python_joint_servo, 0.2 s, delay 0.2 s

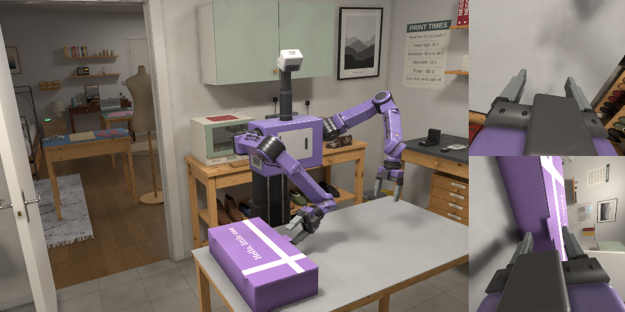R joints 102 9 40 98 -51 -139 133, 468 -247 106, 21 -92 -33, -1 -34 94, 60. L joints 139 48 28 113 -43 -62 -26, 469 240 162, 3 -17 -98, -99 -17 0, 80. Torso joints 812. Base. Camera 1524 -966 786, -87 40 -27, 43 90 -5
right.servo_j([1.781, 0.149, 0.690, 1.718, -0.885, -2.431, 2.324])
right.gripper.move(0.060)
left.servo_j([2.418, 0.844, 0.488, 1.979, -0.756, -1.076, -0.457])
left.gripper.move(0.080)
torso.move(0.812)
base.move(0.000, 0.000, 0.000)

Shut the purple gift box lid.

right.servo_j([1.820, 0.091, 0.754, 1.718, -0.810, -2.383, 2.317])
right.gripper.move(0.070)
left.servo_j([2.417, 0.845, 0.488, 1.979, -0.756, -1.074, -0.458])
